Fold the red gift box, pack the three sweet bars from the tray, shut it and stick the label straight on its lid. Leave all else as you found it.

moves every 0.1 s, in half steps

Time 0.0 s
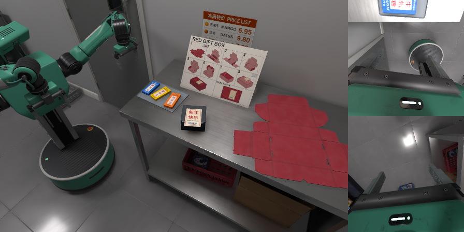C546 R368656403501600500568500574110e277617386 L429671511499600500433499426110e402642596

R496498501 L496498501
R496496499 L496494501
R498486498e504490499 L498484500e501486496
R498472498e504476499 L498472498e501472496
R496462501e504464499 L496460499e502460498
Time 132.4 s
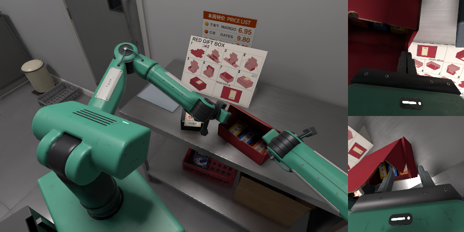C546 R586669360525578558555538425060e588602240 L552680413559564549436501576002e446615436

R503486493515498560500
R502484498515498562500
R498484500515498562500
R498482502515498562500
R497480505515498562500
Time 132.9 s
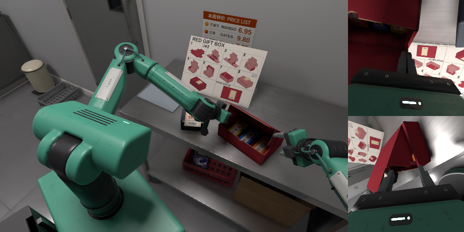C546 R587665360480570568524571434060e592620229 L552680414559564549435501576002e446615436

R495478505515498562500
R495476507515498562500
R497476507515498562500
R498474509515496562500
R498474509515496562500
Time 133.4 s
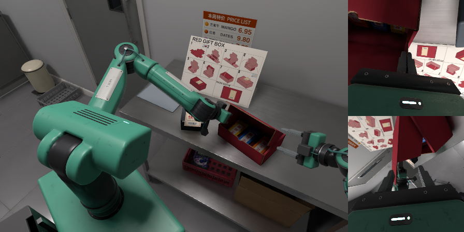C546 R587659361446539575480581444060e595639229 L552680414559564549435501576002e446615436

R500472508515498562500
R502472508515498560500
R493478516512498548500
R476486530509500531500e503526532
R462492543503500514500e504508538
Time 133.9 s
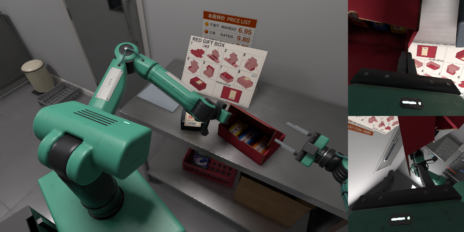C546 R586653366435501576445569453060e595652234 L553680413559564549435501576002e446615436

R453496549501500504460e503510542
R463496537500500500460e501510535
R483498516500500500460e502500518
R496498501500500500477e501496506
Re501500506
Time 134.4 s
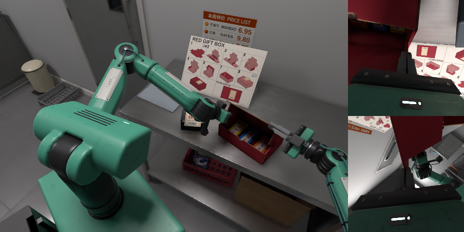C546 R580653373435500576444568452002e596652240 L552680414559564549435501576002e446616436

hold
hold
hold
L498500498500500498518
hold
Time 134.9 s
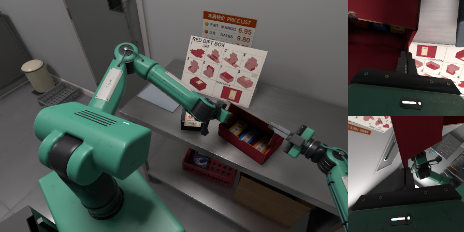C546 R580653373434501575445568451002e596652240 L552680414559564549435501576004e446616436

L498498498
hold
L491494498
L475478489
L458462486500504500500e464478506
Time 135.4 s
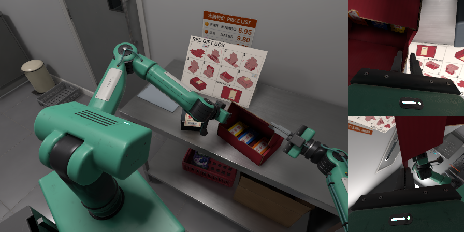C546 R580653373435500576444568453002e596652239 L551678413559564549435501576020e445615436

L446452506501518506500e425474512
R494498501 L447448530501534512500e393478515
L464454553498548519500e388484510
L490460559497558523500e418478499
L525466550497560523500e472478494
